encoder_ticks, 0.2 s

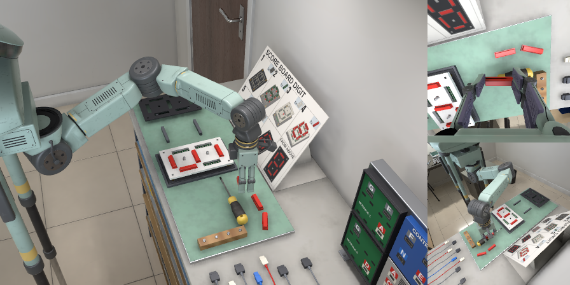R joints -20 109 88 83 72 94 -50, 747 -223 108, 1 0 -100, -24 -97 0, 53. Torso joints 618. Base. Camera 333 -1082 1115, 26 69 -67, 94 -34 0
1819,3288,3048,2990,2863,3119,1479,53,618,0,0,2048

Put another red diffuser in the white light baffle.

1748,3271,3008,3056,2876,3135,1686,47,618,0,0,2048
